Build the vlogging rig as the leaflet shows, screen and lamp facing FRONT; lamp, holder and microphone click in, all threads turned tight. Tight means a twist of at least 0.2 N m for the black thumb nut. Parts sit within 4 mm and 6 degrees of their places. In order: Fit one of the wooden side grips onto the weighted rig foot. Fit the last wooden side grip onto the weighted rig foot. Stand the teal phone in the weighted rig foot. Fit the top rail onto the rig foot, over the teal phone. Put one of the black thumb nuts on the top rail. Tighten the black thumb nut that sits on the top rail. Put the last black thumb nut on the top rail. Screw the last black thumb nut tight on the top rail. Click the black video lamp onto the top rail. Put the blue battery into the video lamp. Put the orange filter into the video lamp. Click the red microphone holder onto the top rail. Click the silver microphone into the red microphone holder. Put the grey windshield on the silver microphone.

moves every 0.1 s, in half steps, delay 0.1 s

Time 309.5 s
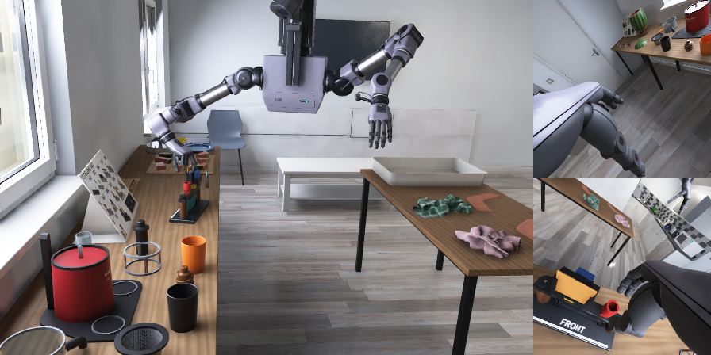C516 R418633729502600500597498475047t514516624i523576625m505580625r489540562l473538556e407585810 L601585662500600500518500598096t515512623i526395624m505394625r484394622l460398603e648493743

R480462512500510500500m500498500
R491482504r500500502
R495494502500502500500m500497500
hold
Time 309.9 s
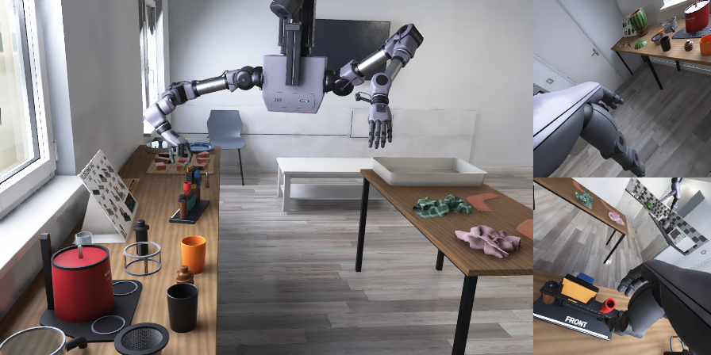C516 R414626731501600500595499469048t515515624i523578625m505579625r489540566l473538559e399565815 L601585662500600500518500598096t515512623i526395624m505394625r484394622l460398603e648493743

hold
R500500500 B499500499
B496503492
B490509479
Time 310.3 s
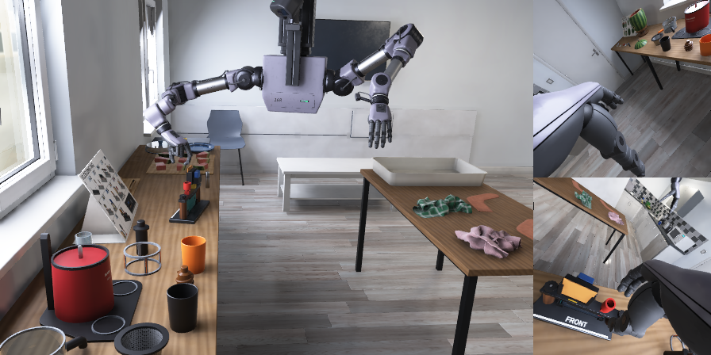C516 R414626733501600500595499468047t515515624i523578625m505578625r489540566l473538559e400565816 L600585662500600500519500598096t515512623i526395624m505394625r484394622l460398603e648493742

B483517464
B477523450
B472529438
B469532432
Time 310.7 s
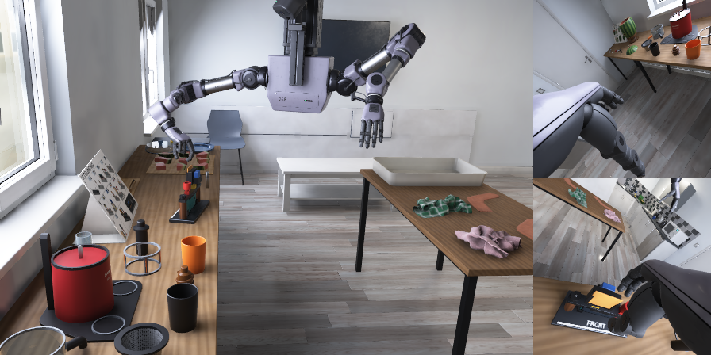C516 R416626753501600500591499458047t515515624i523578625m505577625r489540566l473538559e408565833 L593585662500600500529500596096t515512623i526395624m505394625r484394622l460398603e649493738

B466535426
B466536425
B467535427
B470532433
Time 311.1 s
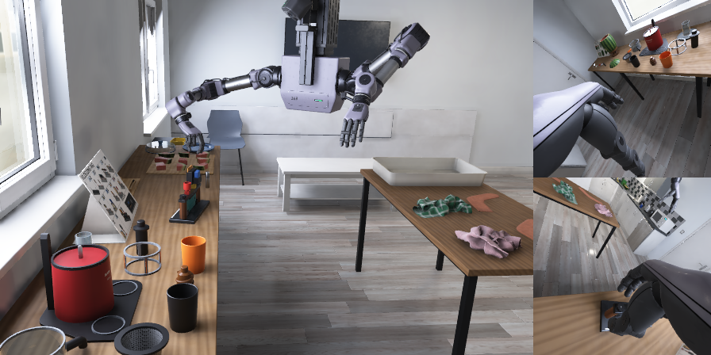C516 R426626795501600499578498437047t515515624i523578625m505577625r489540566l473538559e441565878 L577585665500600500551500586096t515512623i526395624m505394625r484394622l460398603e649493723

B474527442
B479522453
B485515467
B492508482
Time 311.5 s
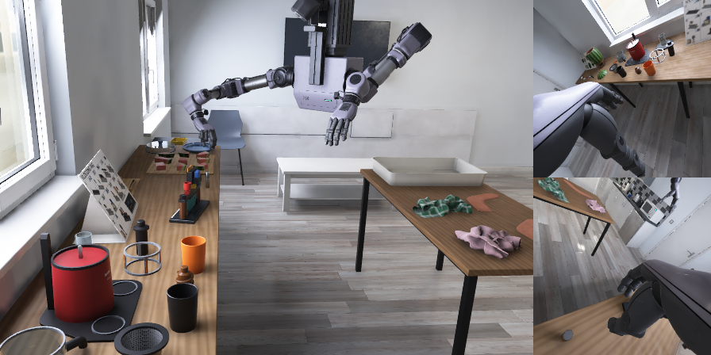C516 R436626817501600499569499427047t515515624i523578625m505577625r489540566l473538559e460565896 L568585668500600500562500578096t515512623i526395624m505394625r484394622l460398603e648493717

hold
hold
hold
hold
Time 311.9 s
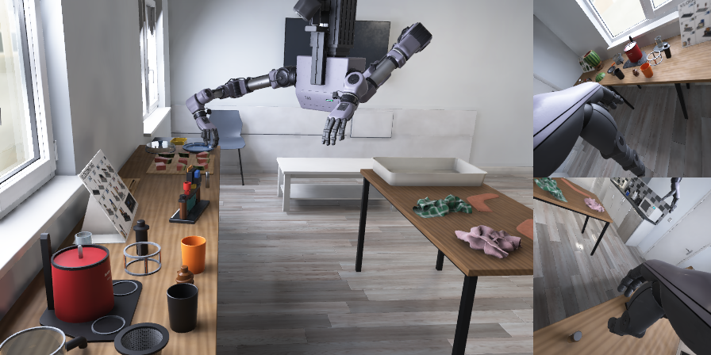C516 R438626820501600499567499426047t515515624i523578625m505577625r489540566l473538559e466565900 L567585668500600500564500577096t515512623i526395624m505394625r484394622l460398603e647493715

hold
R498510482500504500500t500503500i500497500m500497500
R496522462500508500500t500505500i500495500m500496500
R495536438500510500500m500496500
R491542436502512502500t500505500m500498500
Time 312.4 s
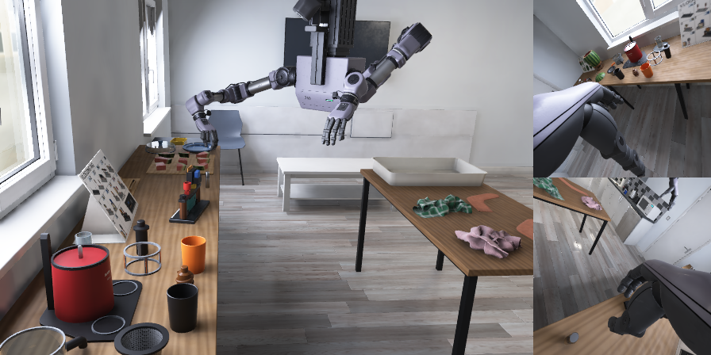C516 R437629816501600499565498424043t515517624i523576625m505575625r489540566l473538559e467575897 L567585668500600500564500577096t515512623i526395624m505394625r484394622l460398603e647493715

R490544482502514502500t502522495i499489498m500490497r500500498l500500499
R488544546502512502500t500501500i500499500m500500501r500499500l500499500
R485548586500508502500m500501501r500500501
R489554584500506502500r500500501l500500501
